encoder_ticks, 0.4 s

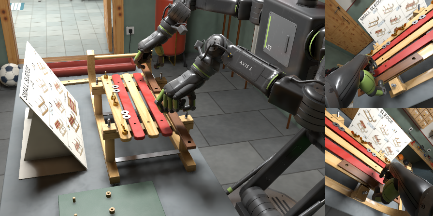R joints 90 47 -87 116 56 -80 71, 501 -159 176, 0 -1 -100, 100 0 0, 17, tips 17 25 107, 17 69 108, 6 43 74, -10 40 66, -21 39 59. L joints 82 48 -76 116 54 -84 67, 501 165 177, 0 0 -100, -100 0 0, 24, tips 17 -20 106, 17 -74 108, 6 -44 74, -10 -40 66, -21 -40 59. Torso joints 398. Base. Camera 796 1018 703, -25 -83 -49, -96 26 4
3071,2584,1063,3368,2691,1134,2851,17,17,25,107,17,69,108,6,43,74,-10,40,66,-21,39,59,2976,2591,1179,3371,2663,1093,2805,24,17,-20,106,17,-74,108,6,-44,74,-10,-40,66,-21,-40,59,398,0,0,2048

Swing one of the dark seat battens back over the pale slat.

3031,2587,1048,3356,2646,1167,2855,24,16,20,107,16,74,108,6,43,74,-10,41,65,-21,39,59,2936,2595,1163,3381,2619,1119,2820,24,17,-20,106,17,-74,108,6,-43,74,-10,-40,66,-21,-40,59,398,0,0,2048
